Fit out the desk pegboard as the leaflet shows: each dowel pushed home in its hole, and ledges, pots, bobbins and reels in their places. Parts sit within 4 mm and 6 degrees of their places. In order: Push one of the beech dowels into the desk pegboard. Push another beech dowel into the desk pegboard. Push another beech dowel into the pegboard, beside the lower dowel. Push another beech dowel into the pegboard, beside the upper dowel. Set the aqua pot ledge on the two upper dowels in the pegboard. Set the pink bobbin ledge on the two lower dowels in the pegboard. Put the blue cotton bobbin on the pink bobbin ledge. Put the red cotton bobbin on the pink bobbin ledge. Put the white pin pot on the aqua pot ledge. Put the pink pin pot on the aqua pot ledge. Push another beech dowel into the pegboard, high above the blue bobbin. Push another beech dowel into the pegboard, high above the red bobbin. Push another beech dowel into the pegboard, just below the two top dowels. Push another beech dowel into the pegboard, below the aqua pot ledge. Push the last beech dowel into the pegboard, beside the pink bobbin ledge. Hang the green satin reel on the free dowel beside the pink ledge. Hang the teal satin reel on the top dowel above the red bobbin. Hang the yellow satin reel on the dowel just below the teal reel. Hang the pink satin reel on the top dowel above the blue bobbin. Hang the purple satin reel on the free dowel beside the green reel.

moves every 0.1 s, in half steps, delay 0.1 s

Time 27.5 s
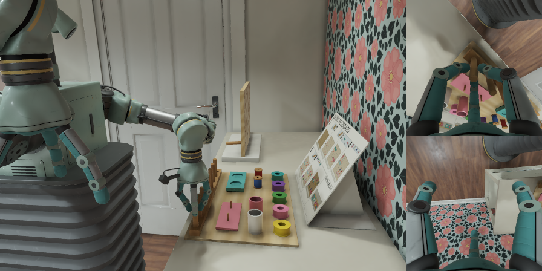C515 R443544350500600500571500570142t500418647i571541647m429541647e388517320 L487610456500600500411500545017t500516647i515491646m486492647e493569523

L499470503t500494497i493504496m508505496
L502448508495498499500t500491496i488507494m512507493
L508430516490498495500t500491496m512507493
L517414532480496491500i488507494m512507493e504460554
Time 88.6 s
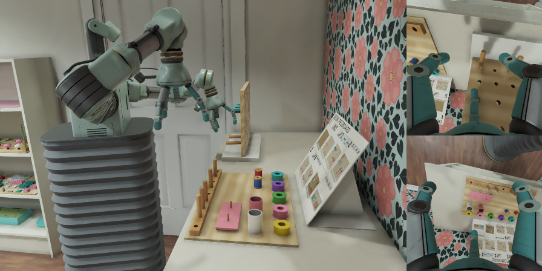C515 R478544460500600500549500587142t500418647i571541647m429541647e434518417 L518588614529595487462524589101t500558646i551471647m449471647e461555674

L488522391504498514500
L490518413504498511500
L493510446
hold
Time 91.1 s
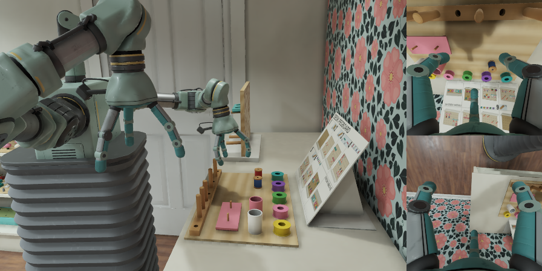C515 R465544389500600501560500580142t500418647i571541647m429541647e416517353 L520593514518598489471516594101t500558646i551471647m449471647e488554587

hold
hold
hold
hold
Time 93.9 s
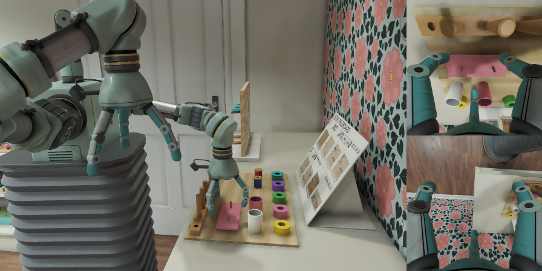C515 R464544385500600500561500579142t500418647i571541647m429541647e414517349 L510614471500600500468500595101t500558646i551471647m449471647e494561540

hold
hold
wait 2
L499496505
hold
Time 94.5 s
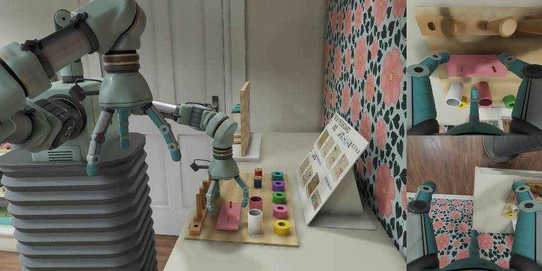C515 R464544385500600500561500579142t500418647i571541647m429541647e414517349 L510614471500600500468500595101t500558646i551471647m449471647e494561539

hold
hold
L497504502
L497512502
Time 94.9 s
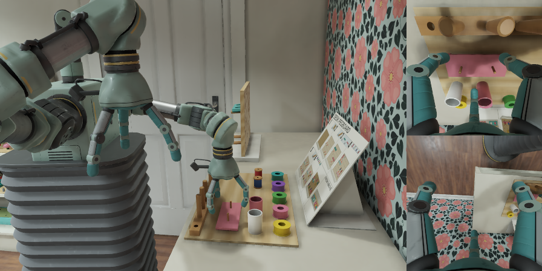C515 R464544385500600500561500579142t500418647i571541647m429541647e414517349 L510614471500600500468500595101t500558646i551471647m449471647e495561540

L497522502
L499530503
L498538501
L498540501e487540494
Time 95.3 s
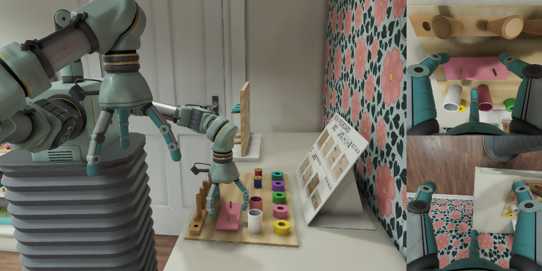C515 R464544385500600500561500579142t500418647i571541647m429541647e414517349 L510618471500600500468500595101t500558646i551471647m449471647e494563540

L497538502e487540494
L497532502
L497520502
hold
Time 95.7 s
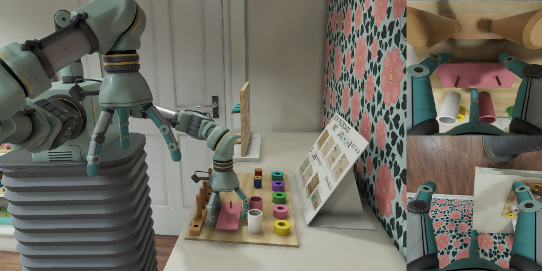C515 R464544385500600500561500579142t500418647i571541647m429541647e414517349 L510624471500600500468500595101t500558646i551471647m449471647e492569539

hold
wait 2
Lt500495501i496502500m504502500
hold
Lt500496500i496502500m504502500
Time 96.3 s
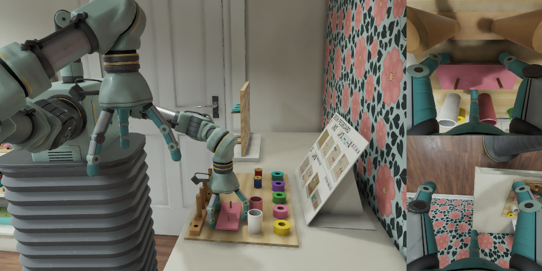C515 R464544385500600500561500579142t500418647i571541647m429541647e414517349 L510625471500600500468500595099t500557646i550471647m449471647e492570539

L499498503i496502500m504502500
Lt500499500i496502500m504502500
Lt500499500i496502500m504502500
Lt500497500i500499500m499500500
Lt500496500i500499500m499500500
Lt500495500
Lt500495500
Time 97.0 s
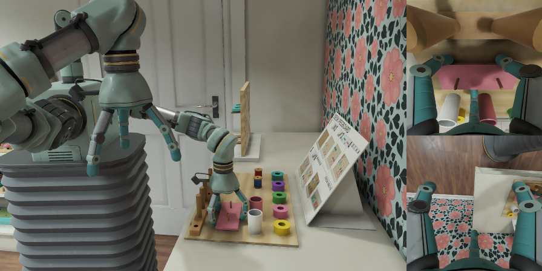C515 R464544385500600500561500579142t500418647i571541647m429541647e414517349 L510625471500600500468500595089t500551647i545474647m453473647e492570539

Lt500498500i495503500m505503500
Lt500493499i487508499m514508499
Lt500487498i479512496m522513497
Lt500485497i481509496m523513496
L497490502t500483497i481504496m528516494
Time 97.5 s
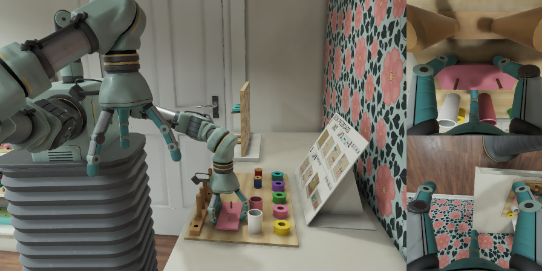C515 R464544385500600500561500579142t500418647i571541647m429541647e414517349 L510625471500600500468500595079t500546646i539481646m454473647e492570539

L497476502i485497498m525516495
L498460513t500489498i485495498
L500444528t500491498i486493498m524519495
L505436555i485493498
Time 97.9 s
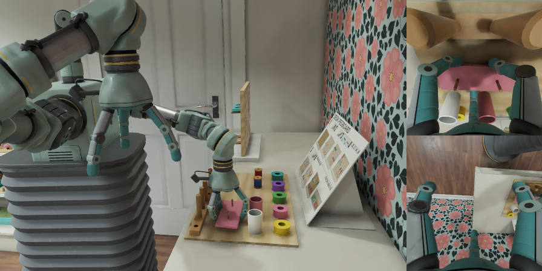C515 R464544385500600500561500579142t500418647i571541647m429541647e414517349 L510624471500600500468500595071t500539646i534487645m453471646e492568540

L508436584
L512440609i486493498e503464598
L514446624t500491498i488505497m528515496
L517454632
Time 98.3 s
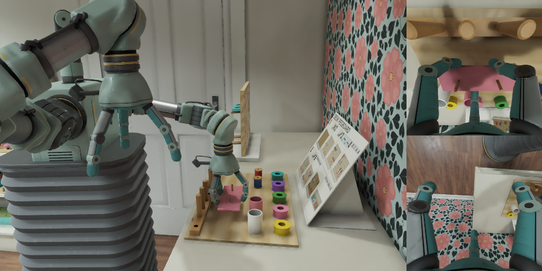C515 R464544385500600500561500579142t500418647i571541647m429541647e414517349 L511614480500600500468500595071t500538645i532483645m451473646e495561551

L519460636500500500500
L518464639i488499497e473482614
L518468639499500498500i488495498m526517495
L516470640
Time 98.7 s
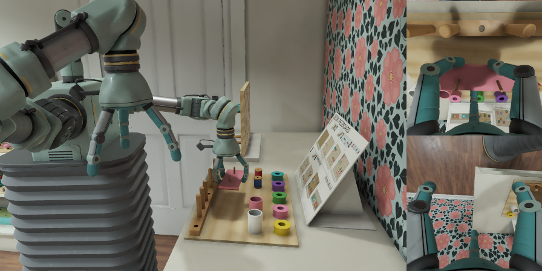C515 R464544385500600500561500579142t500418647i571541647m429541647e414518349 L515607504500600500468501595066t500536645i531490644m453472646e492557570

L515472641501500497500i488493498m525518495
L510474641e449488601
L507474640e446490593
L503474641e442494589
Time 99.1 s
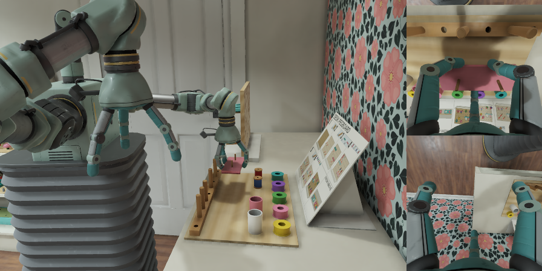C515 R464544385500600500561500579142t500418647i571541647m429541647e414518349 L518602526502600499468501595066t500536645i530488644m452473646e485554589

L499472641499500498500
L494472641
L489472640i488494498
L486470639501500497500
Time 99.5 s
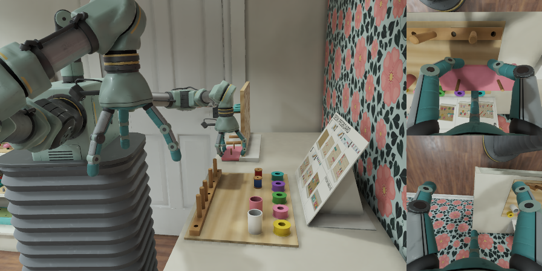C515 R464544385500600500561500579142t500418647i571541647m429541647e414518349 L519598549502600499468502595066t500536645i529488644m451474646e475553604

L483470639
L481472640
L481474640
L481478640e431492548
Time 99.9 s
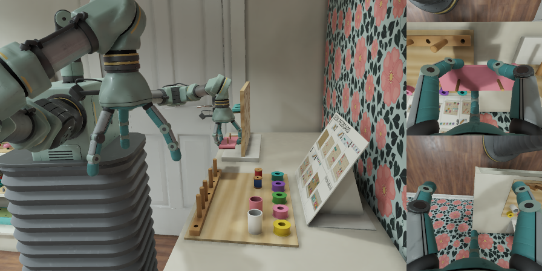C515 R464544386500600500561500579142t500418647i571541647m429541647e414518349 L517594572504600499468502595065t500535645i529487644m451474646e462550617

L484482640501500497500e436494541
L489490640e441502533
L496496640i489494498
L504508638
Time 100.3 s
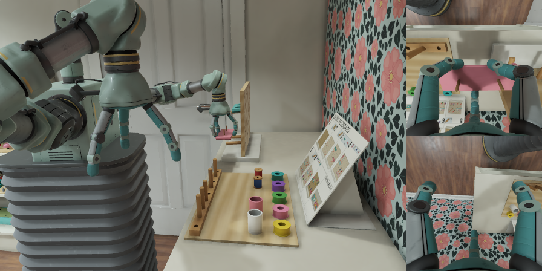C515 R464544386500600500561500579142t500418647i571541647m429541647e414518349 L515591594504600498468503595065t500535645i529486644m451474646e451548625

L512520633
L522530622
L531538610
L534540592
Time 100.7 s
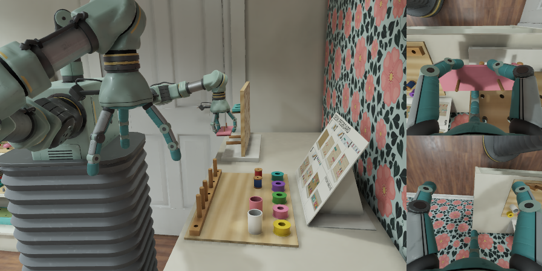C515 R464544386500600500561500579142t500418647i571541647m429541647e414517349 L517594616504600498468503595065t500535645i529486645m451474646e446549627

L532538569
L522528545
L513514522
hold
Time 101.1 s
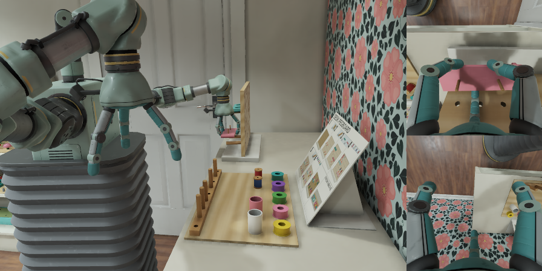C515 R464544386500600500561500579142t500418647i571541647m429541647e414517349 L523600629504600498468503595065t500535645i529486645m451474646e451553624

hold
hold
hold
L496502498t500495499m527514495
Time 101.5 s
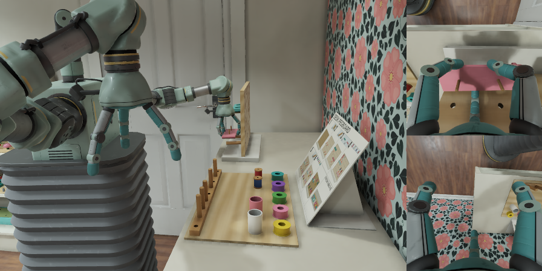C515 R464544386500600500561500579142t500418647i571541647m429541647e414517349 L524601631505600499468503595065t500535645i529486645m451474646e452553623

L495508499502502499500
L493512497
L493516497
L495516499502500499500
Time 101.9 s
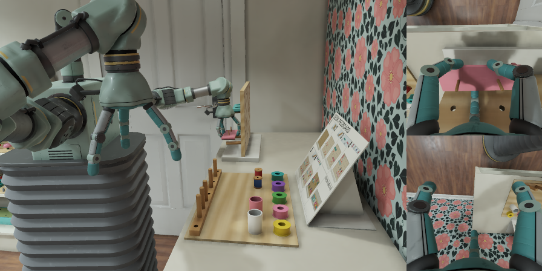C515 R464544386500600500561500579142t500418647i571541647m429541647e414517349 L523603631505600499469502595065t500535645i529486645m451474646e451554623

L496516500
L497516499
L499512498
L499508498
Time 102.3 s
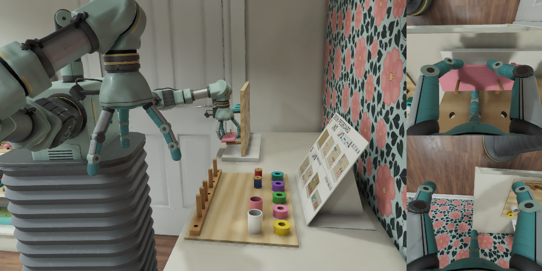C515 R464544386500600500561500579142t500418647i571541647m429541647e414517349 L523606631505600500469502595065t500535645i529486645m451474646e450555624

hold
hold
hold
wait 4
Lt500496499i489493498
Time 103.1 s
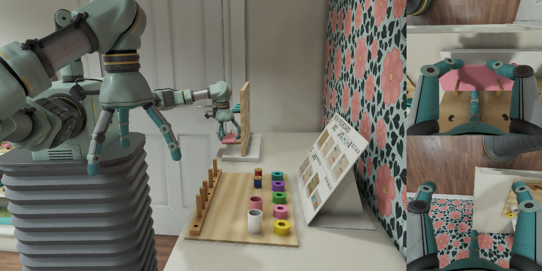C515 R464544386500600500561500579142t500418647i571541647m429541647e414517349 L523607630505600500469502595066t500535645i529485645m451474646e450556623

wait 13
Lt500498499i495499499m518509498
Lt500499500i498499500m504502500
Lt500501500i501499500m499500500
Lt500502500i502498500m498499500
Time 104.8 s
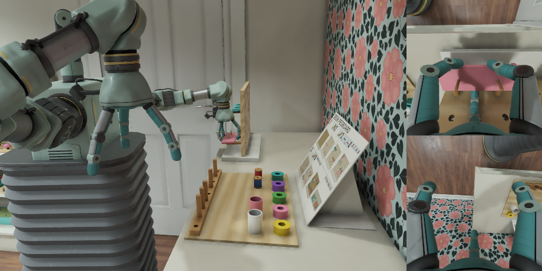C515 R464544386500600500561500579142t500418647i571541647m429541647e414517349 L523607630505600500469502595066t500535645i530486645m451473646e450556623

Lt500504500i503497500m498499500
Lt500508500i506495500m497498500
Lt500521501i519486501m489493500
Lt500520501i520486501m489493500
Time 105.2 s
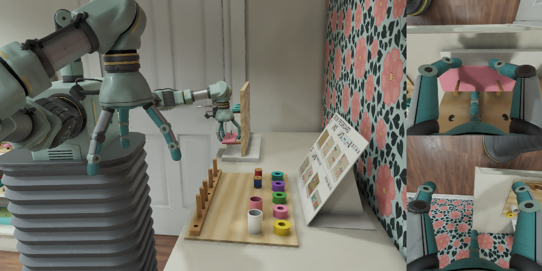C515 R464544386500600500561500579142t500418647i571541647m429541647e414517349 L523607631505600500469502595075t500540645i533484645m447471646e450556623

Lt500512501i513491501m495496500
Lm499499500
L497496499500500496500
L496492500497500488500m500499499
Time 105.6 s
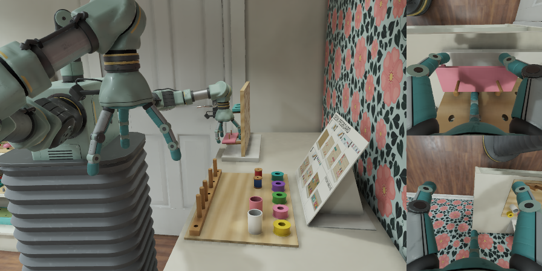C515 R464544386500600500561500579142t500418647i571541647m429541647e414517349 L523607631505600500469502595107t500558646i551471647m440466647e450556624

L492490502494500475500
L490486506492500463500
L488484507490500457500m501500500
L486482508490500452500m502502500
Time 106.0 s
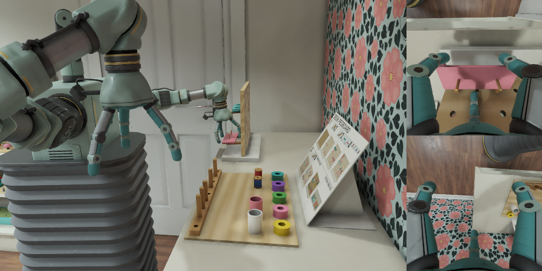C515 R464544386500600500561500579142t500418647i571541647m429541647e414517349 L523607631516599498469507595107t500558647i551471647m440465646e443555627

L488482507489502451500m504503500
L488482507491502450500m505503500
L489484504489502451500m506503500
L490484503489500451500m506503500
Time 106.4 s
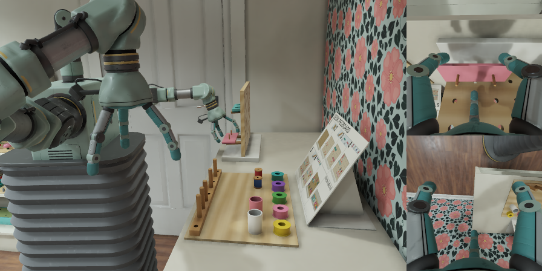C515 R464544386500600500561500579142t500418647i571541647m429541647e414517349 L522604632541591492473521594105t500558647i551471647m444468646e427549634

L493486504490500457500
L504486502494500466500
L516488500497500479500
L526492496
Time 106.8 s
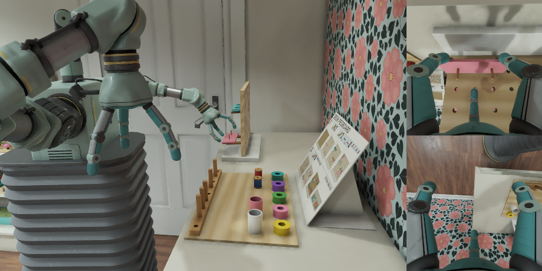C515 R464544386500600500561500579142t500418647i571541647m429541647e414517349 L522602633562578487480531593101t500558647i551471647m449471646e417539636

L529496494
L525496494499500498500i498501500m503502501
L519496496t500496500i493504500m508504500
Lt500493500i489506500m510506500
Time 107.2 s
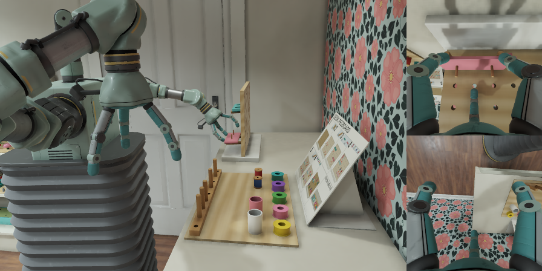C515 R464544386500600500561500579142t500418647i571541647m429541647e414517349 L526601632565575486481533593100t500558647i551471647m450471646e419542636

L503496498i493504500m506503500
Lt500499500i499500500m500500501
Lt500502500i503498500m496498500
Lt500503500i504497500m496498500
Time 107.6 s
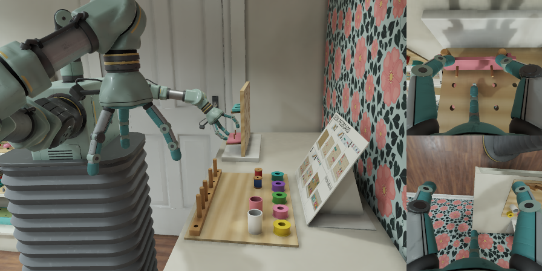C515 R464544386500600500561500579142t500418647i571541647m429541647e414517349 L528601632565574486481533592084t500552647i542476647m458475647e420544636

Lt500503500i505497500m495497500
Lt500504500i505497500m495497500
Li504498500
L495498496
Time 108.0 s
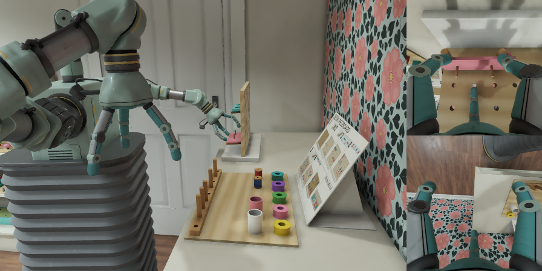C515 R464544386500600500561500579142t500418647i571541647m429541647e414517349 L528601632565574486481533592095t500556647i548472647m452472647e420544636

hold
hold
hold
L499496498
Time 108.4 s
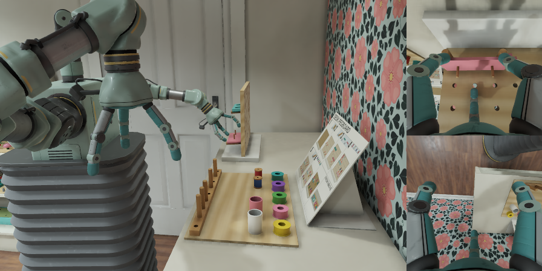C515 R464544386500600500561500579142t500418647i571541647m429541647e414517349 L528601631565574486481533592099t500558647i550471647m450471647e420544636

L501496497
hold
L502496499
hold
hold
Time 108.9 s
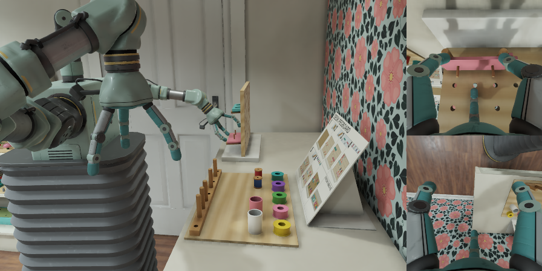C515 R464544386500600500561500579142t500418647i571541647m429541647e414517349 L528601631565575486481533592099t500558647i550471647m450471647e420544636

L499498498
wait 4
L499496498
hold
hold
L500496500
hold
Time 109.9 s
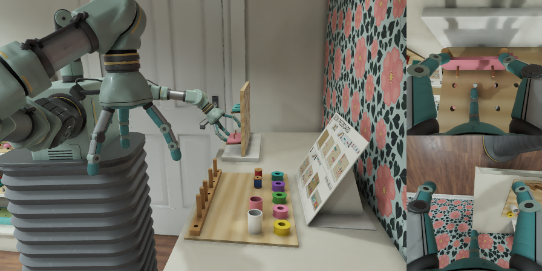C515 R464544386500600500561500579142t500418647i571541647m429541647e414517349 L529601631565575486481533592099t500558647i550471647m450471647e421545635

hold
hold
hold
L499498498
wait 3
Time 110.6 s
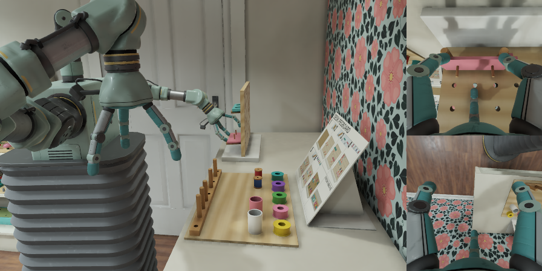C515 R464544386500600500561500579142t500418647i571541647m429541647e414517349 L529601631565574486481533592099t500558647i550471647m450471647e421545635

L486490499t500494500i497502500m503502500
L474482499497498499500t500486500i490506500m510506500
L463476485496494500500i490506500m510506500
L460476465490490503500t500492500i490506500m510506500
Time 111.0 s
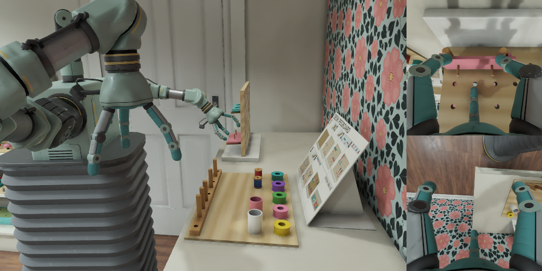C515 R464544386500600500561500579142t500418647i571541647m429541647e414517349 L527600631565574486481534592084t500549647i544475647m456474647e420543636

L465480435484486508500t500489500i490506500m510506500
L475484408478484513500t500489500i489506500m510506500
L484488384472484519500t500496500i496502500m504502500
L493488371469484526500t500490497i486508496m514508496
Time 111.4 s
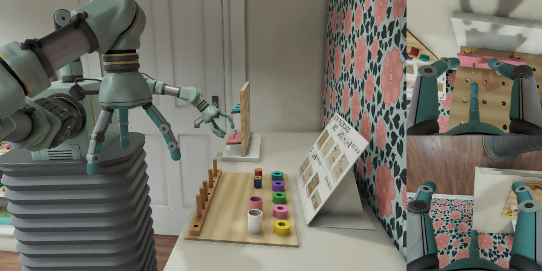C515 R464544386500600500561500579142t500418647i571541647m429541647e414517349 L522597621563576485472541587058t500536647i532481647m467481647e416536636

L501488362470482527500t500496500i497502500m503502500
L506486359471480529500t500493499i492505498m508505498
L515486358475476529500t500486495i483510493m517510493
L525486359479474527500t500501501i502499501m499499501
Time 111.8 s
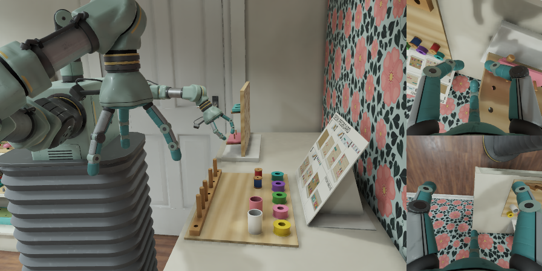C515 R464544386500600500561500579142t500418647i571541647m429541647e414517349 L521596598552582477457549576041t500529646i525486645m475486645e422546635

L534486358482472525500t500506502
L541490359486470523500
L546492360490468522500
L550498362492466521500
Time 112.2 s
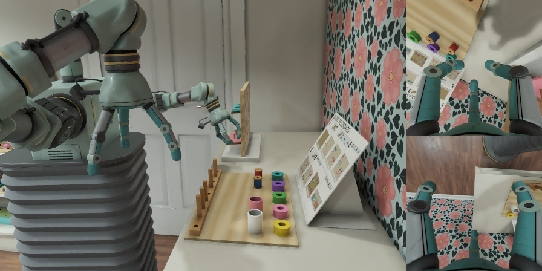C515 R464544386500600500561500579142t500418647i571541647m429541647e414517349 L526595578545586476441549564045t500531646i526485646m474485646e440559627

L554504365495464522500
L555514366496462521500
L554526369498460520500
L552538373500456519500
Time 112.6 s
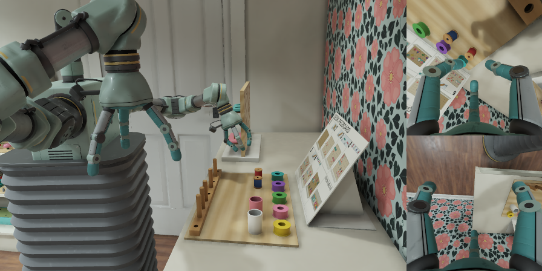C515 R464544386500600500561500579142t500418647i571541647m429541647e414517349 L535597553537591482422541547047t500532646i528484647m473484647e462564613

L547552381500454516500
L539564390502454515500
L530566410502460511500
L520558432502468508500
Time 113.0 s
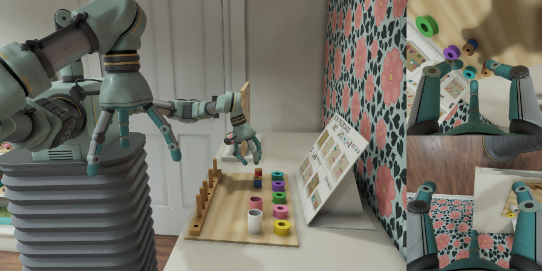C515 R464544385500600500561500579142t500418647i571541647m429541647e414517349 L542604536531594490410533529047t500532646i528484647m473484647e479565594

L511538461502480503500
hold
hold
hold
